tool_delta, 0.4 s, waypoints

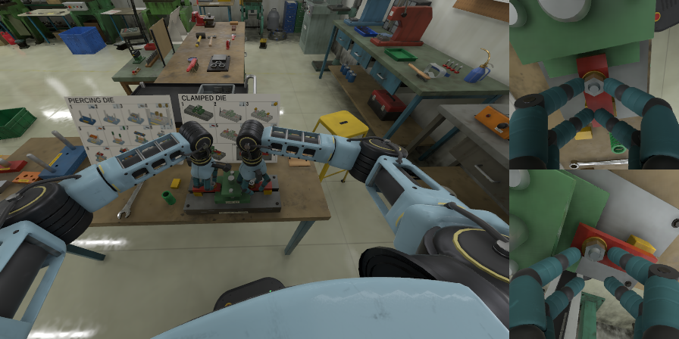R -2 520 327, 3 100 -8, 90 0 44, 27, tips 19 -21 131, 19 22 131, -19 19 130, -19 -19 130. L -171 521 344, -8 100 1, -18 0 -98, 16, tips 19 16 130, 19 -16 131, -19 -7 128, -19 8 128. Base. Camera 623, 0 79 61, 100 0 0

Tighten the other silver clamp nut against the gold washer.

R500500501500500500499t500500500i500500500m500501500r500498500 L500500500500500501508t500504500i500496500m500494501r500506501 B500500500
